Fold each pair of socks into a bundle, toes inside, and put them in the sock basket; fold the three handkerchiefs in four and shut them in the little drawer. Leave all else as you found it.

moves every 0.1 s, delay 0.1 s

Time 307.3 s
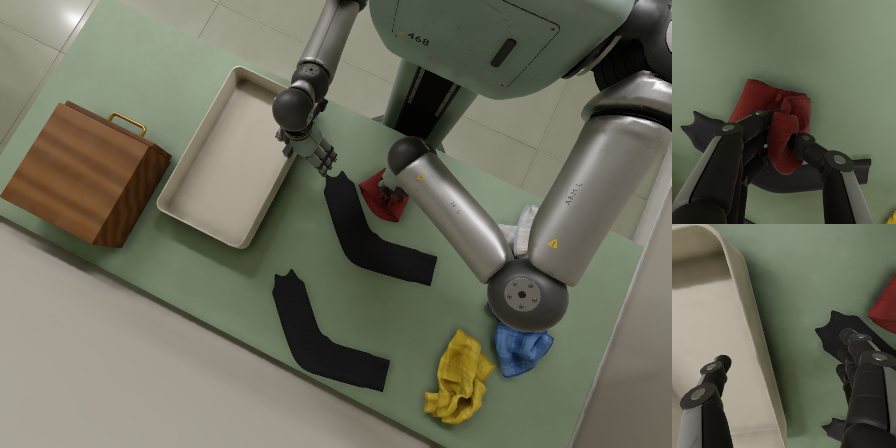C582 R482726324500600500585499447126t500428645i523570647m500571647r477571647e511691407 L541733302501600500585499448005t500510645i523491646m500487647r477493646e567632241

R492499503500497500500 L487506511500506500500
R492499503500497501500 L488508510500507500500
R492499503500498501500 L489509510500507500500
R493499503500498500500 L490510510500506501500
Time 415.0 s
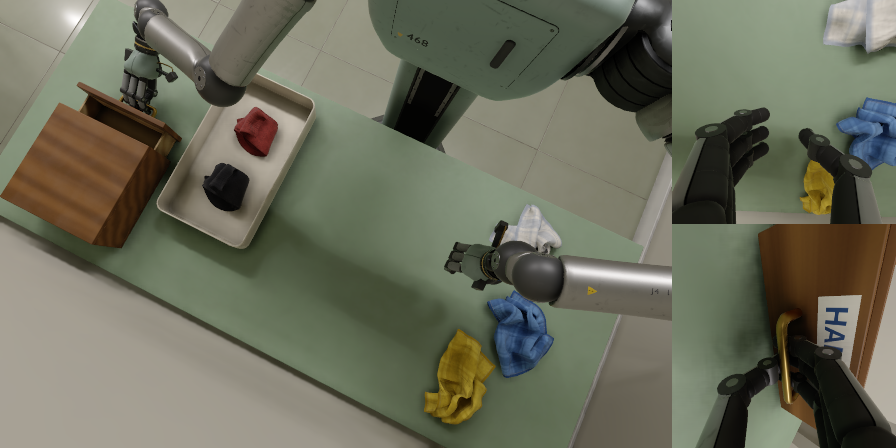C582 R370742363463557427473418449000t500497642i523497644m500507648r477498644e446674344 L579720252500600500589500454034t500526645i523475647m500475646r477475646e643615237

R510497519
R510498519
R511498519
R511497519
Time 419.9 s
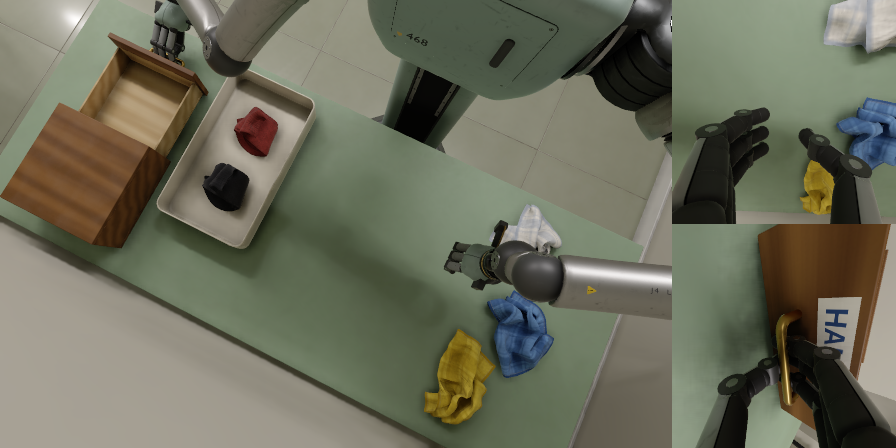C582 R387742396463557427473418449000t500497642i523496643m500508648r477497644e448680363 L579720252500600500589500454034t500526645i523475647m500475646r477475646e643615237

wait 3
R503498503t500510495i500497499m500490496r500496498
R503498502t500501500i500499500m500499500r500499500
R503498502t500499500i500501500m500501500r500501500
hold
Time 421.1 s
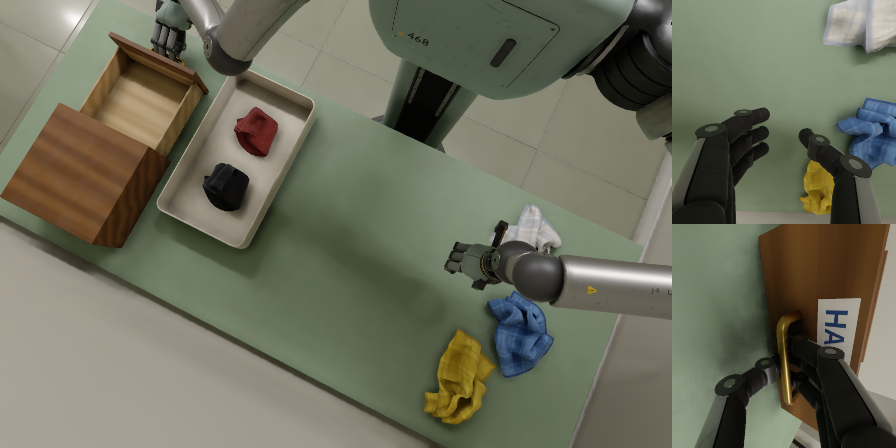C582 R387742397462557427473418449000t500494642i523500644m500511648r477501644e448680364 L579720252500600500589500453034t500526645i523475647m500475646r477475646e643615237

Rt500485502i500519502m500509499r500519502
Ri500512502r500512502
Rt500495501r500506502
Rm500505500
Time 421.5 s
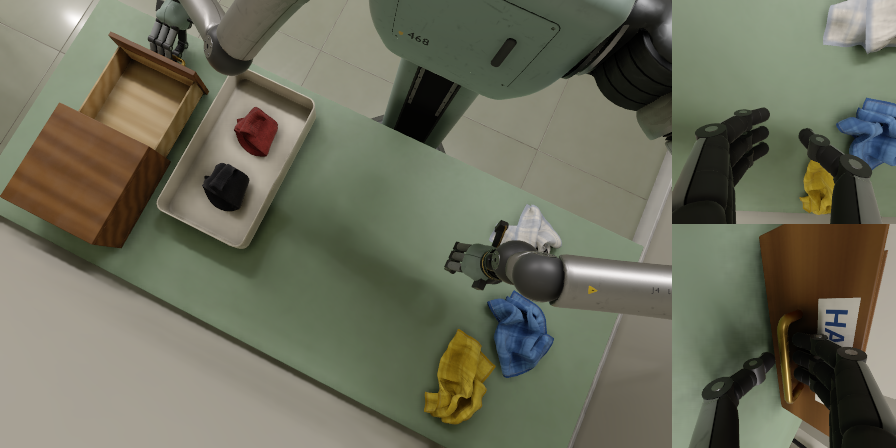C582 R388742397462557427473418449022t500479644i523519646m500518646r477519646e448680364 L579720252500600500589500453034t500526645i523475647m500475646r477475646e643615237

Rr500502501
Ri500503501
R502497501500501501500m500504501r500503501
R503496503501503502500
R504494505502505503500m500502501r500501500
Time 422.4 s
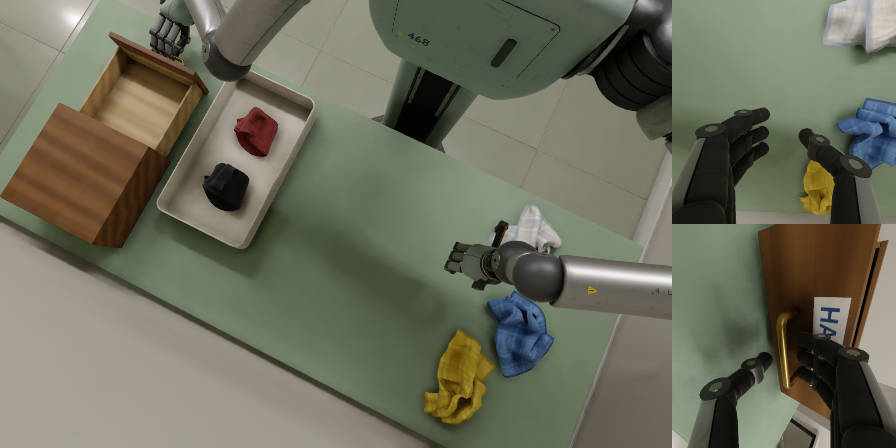C582 R390739401452557433473418449028t500477645i523522647m500523647r477522647e447680360 L579720252500600500589500454034t500526645i523475647m500475646r477475646e643615237

R505492509502507504500
R505494507502505503500
R504495505501503503500
R503497503501502501500
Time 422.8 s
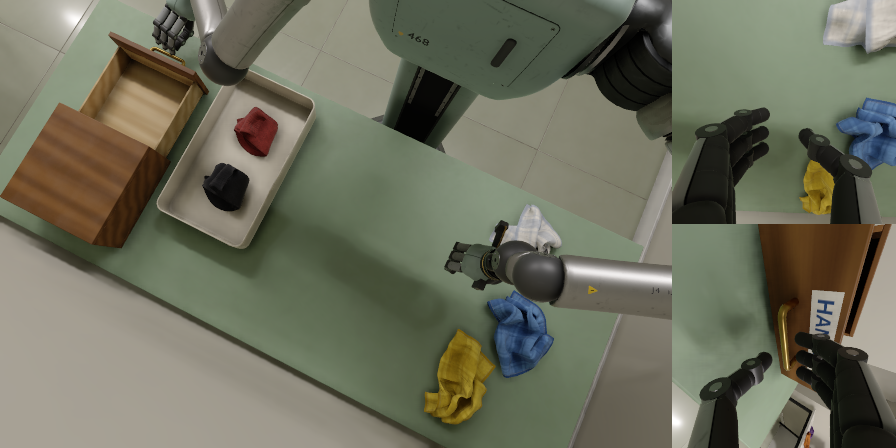C582 R392736405442556440473418449027t500477645i523521647m500521647r477521647e446678357 L579720252500600500589500454034t500526645i523475647m500475646r477475646e643615237

R501499501500501500500
R500499500
hold
hold
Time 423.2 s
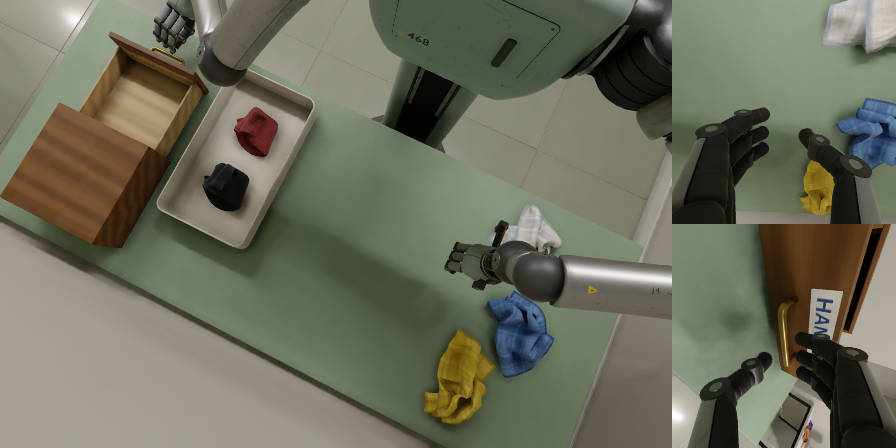C582 R392735405441555442473418449027t500477645i523521647m500521647r477521647e446677356 L579720252500600500589500454034t500526645i523475647m500475646r477475646e643615237

hold
R501498501 L501498501
R501492501e500492499 L501492501e500492500
R501484500e500483499 L501484500e499484500
R501478500e500478499 L501478500e499479500
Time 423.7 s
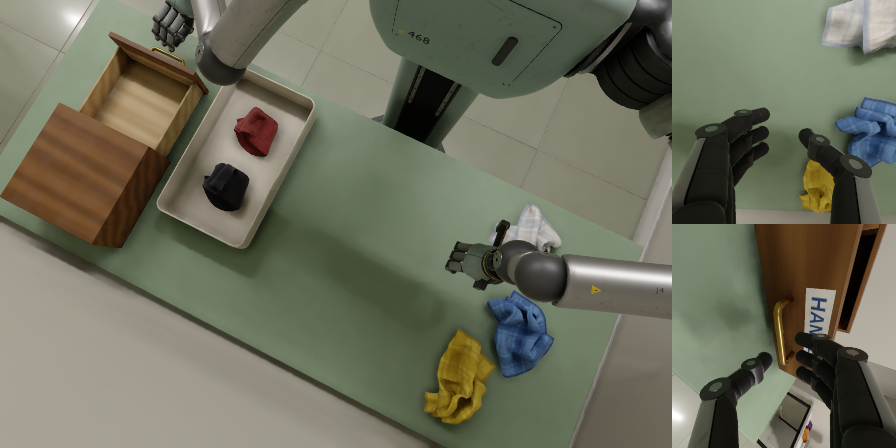C582 R392733405441556442473418449027t500477645i523521647m500521647r477521647e446676356 L579717252500600500589500454034t500526645i523475647m500475646r477475646e643613237

R501473500e500478498 L501473501e500476500
R501474501e500479498 L501475501e500477500
R501477501e500479499 L501477501e500479500
R501479501e500480499 L501479501e499480500
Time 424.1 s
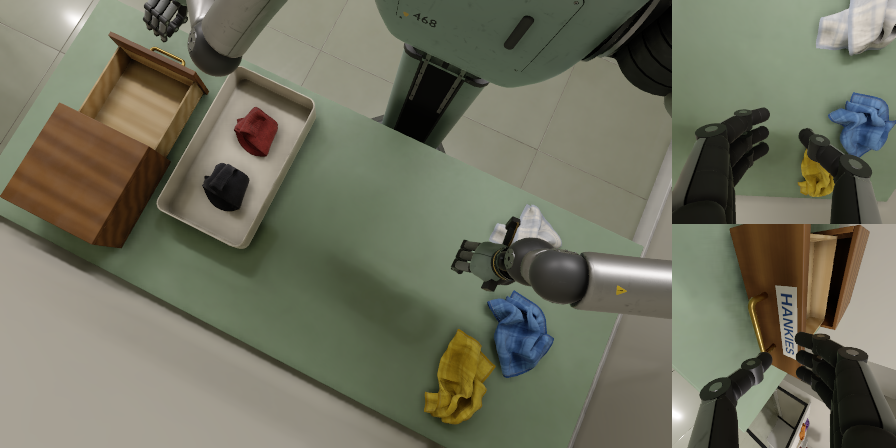C582 R392722405441556442473418449027t500477645i523521647m500521647r477521647e446666356 L579706252500600500589500454034t500526645i523475647m500475646r477475646e643603237

R501481501e500481499 L500481501e499481500
R501481501e500481499 L500481501e499482500
R501482500e501481499 L501482501e499482500
R500484500e501480501 L501485501e499483499
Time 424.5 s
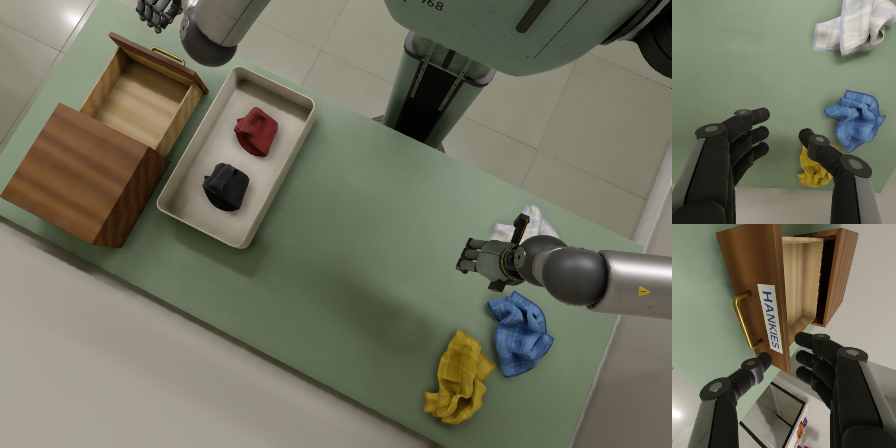C582 R392713405441555442473418449027t500477645i523521647m500521647r477521647e445658356 L579698252500600500589500454034t500526645i523475647m500475646r477475646e643595237

R501491501e500485501 L501492500e498488499
Re500495500
hold
hold
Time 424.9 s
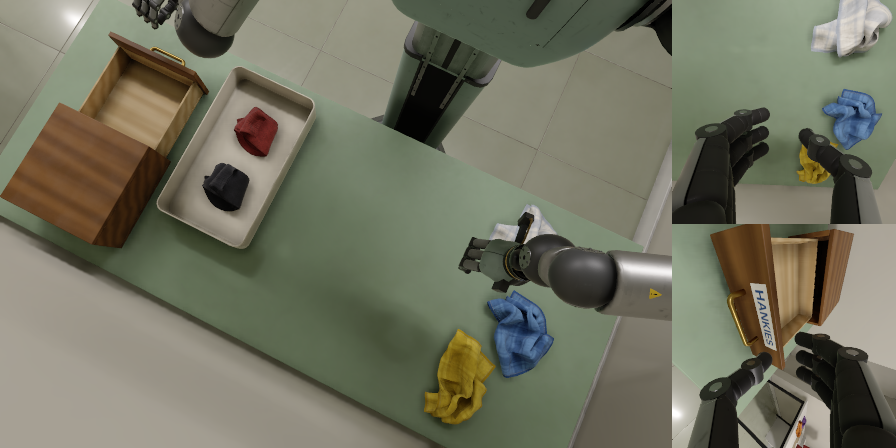C582 R392710405441555442473418449027t500477645i523521647m500521647r477521647e446652356 L579695252500600500589500453034t500526645i523475647m500475646r477475646e642590237

hold
hold
hold
Re503502500 L501499501
hold
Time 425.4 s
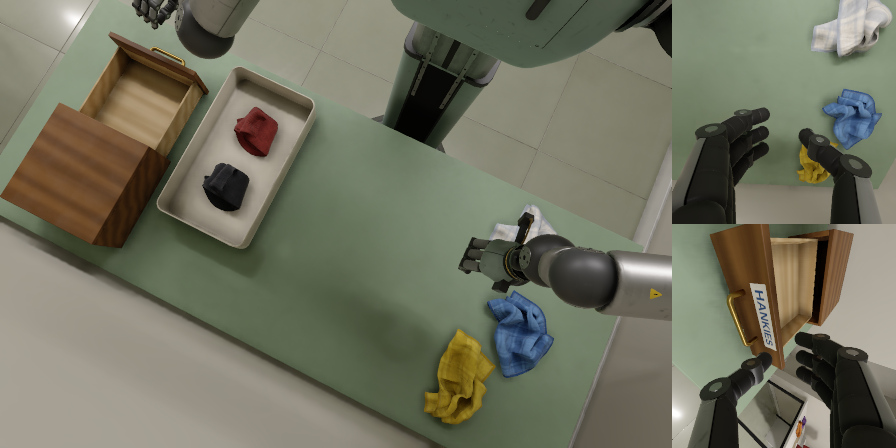C582 R392710405441555442473418449027t500477645i523521647m500521647r477521647e446652356 L579695252500600500589500454034t500526645i523475647m500475646r477475646e643590237

R500499499501499500500e505504499
R498497495503498499500e507505495
R497495490506496498500
R495493484508493498500
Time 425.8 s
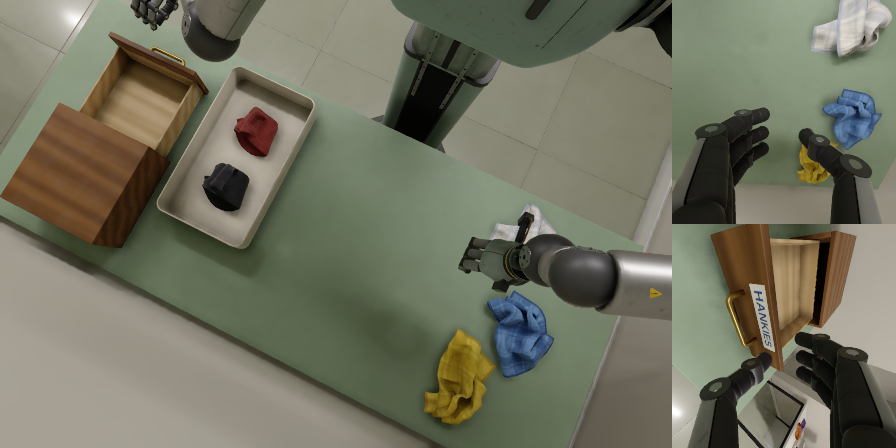C582 R391710404443558442473420446027t500477645i523521647m500521647r477521647e448654356 L579695252500600500589500454034t500526645i523475647m500475646r477475646e642590237

R495492479510492497500
R495492476511491496500
R496492474512491496500
R498493473512491497500
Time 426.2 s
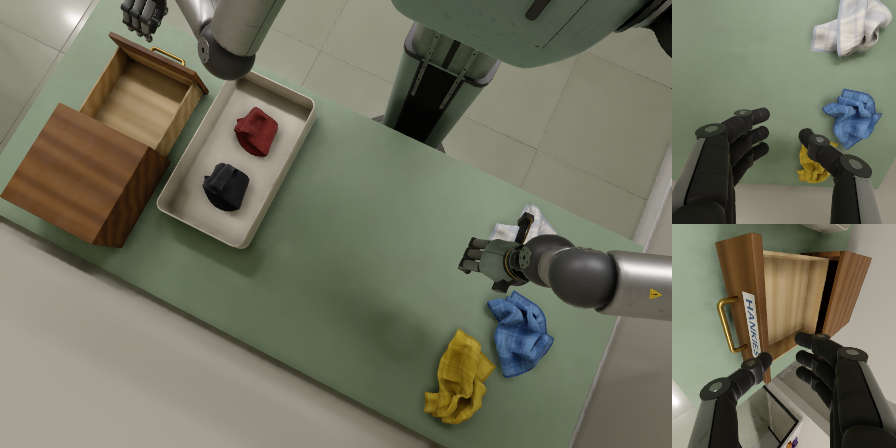C582 R389707394454570446477431431027t500477645i523521647m500521647r477521647e454657348 L579695252500600500589500454034t500526645i523475647m500475646r477475646e642590237

R499495471511491497500
R500497470511490497500
R501498470511491498500
R504499466510491499500
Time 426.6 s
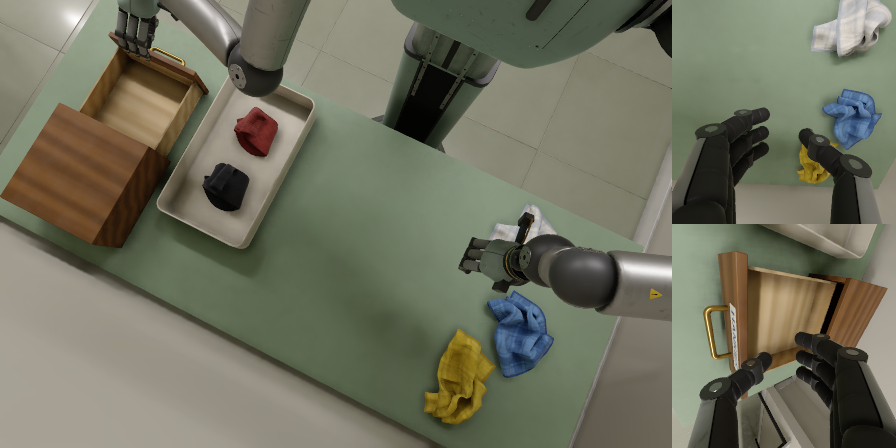C582 R388705381465581454485446417027t500477645i523521647m500521647r477521647e466662342 L579695252500600500589500454034t500526645i523475647m500475646r477475646e642590237

R507500461509490499500
R511500457509490499500
R514500458508491499500
R517500457508491499500
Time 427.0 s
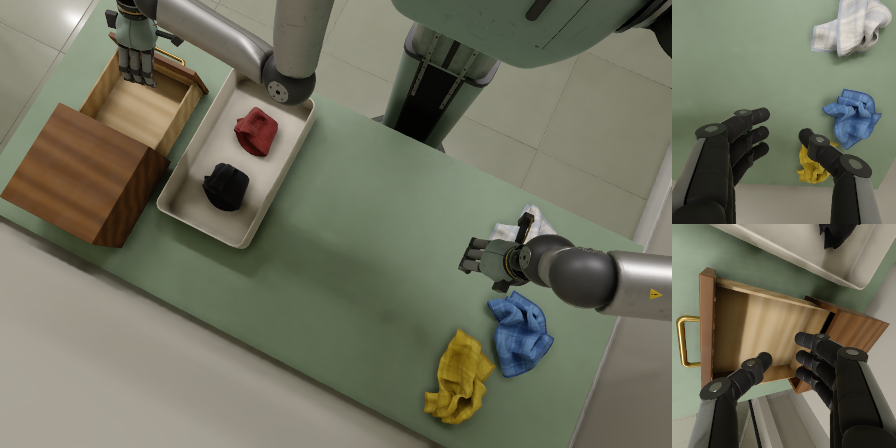C582 R392706364473588462497460409027t500477645i523521647m500521647r477521647e481666340 L579695252500600500589500454034t500526645i523475647m500475646r477475646e642590237

R519501458509491499500e537512520
R522501461509491499500e533511528
R525501464508491499500e528509528
R527501469507491499500e524507526
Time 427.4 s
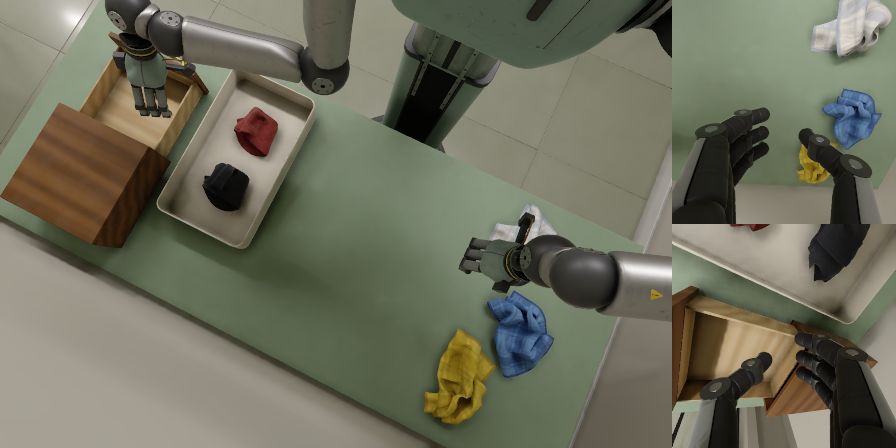C582 R400706346479594472509473404027t500477645i523521647m500521647r477521647e497671348 L579695252500600500589500453034t500526645i523475647m500475646r477475646e643589237

R527502474505492499500e520504524
R529501476503494499500
R530501478502496499500
R531502478502496499500
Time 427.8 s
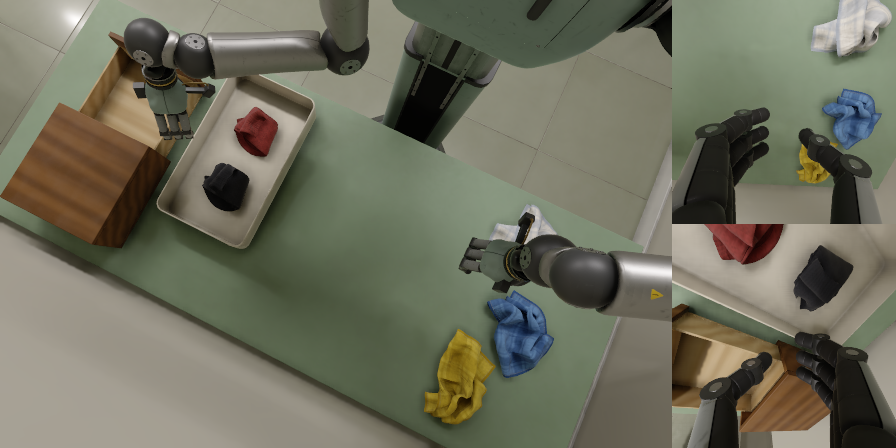C582 R413707334483596478518481404027t500477645i523521647m500521647r477521647e507673360 L579695252500600500589500454034t500526645i523475647m500475646r477475646e642589237

R531502479501496499500
R531501479501496498500
R532501478502496498500
R533502479502496499500
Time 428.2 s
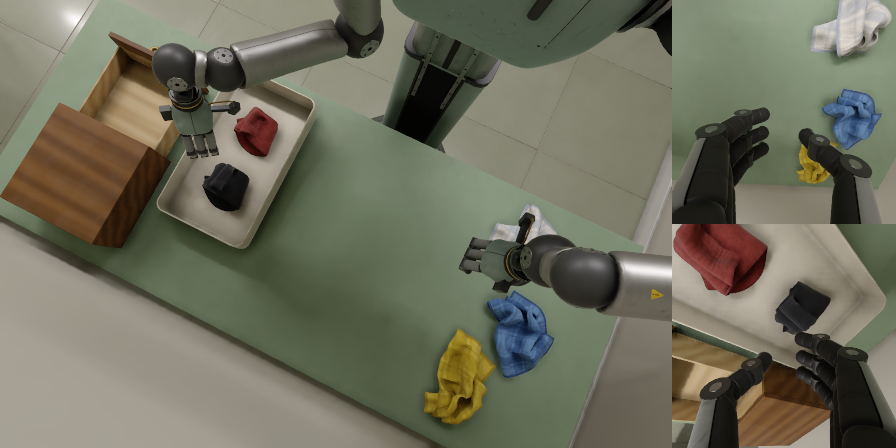C582 R427708323486597480523484404027t500477645i523521647m500521647r477521647e514673369 L579695252500600500589500454034t500526645i523475647m500475646r477475646e642589237

R534502480502496499500
R536502479502496498500
R535503480502496498500
R536503479502496498500
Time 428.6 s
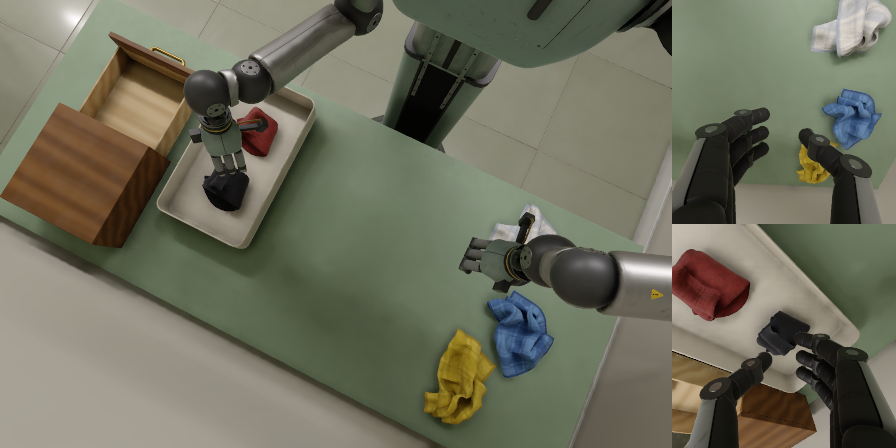C582 R442709313488598483529487405027t500477645i523521647m500521647r477521647e514673381 L579695252500600500589500454034t500526645i523475647m500475646r477475646e642589237

R536502479502496499500
R538502478501496499500
R538502480501496498500
R537502481502496498500
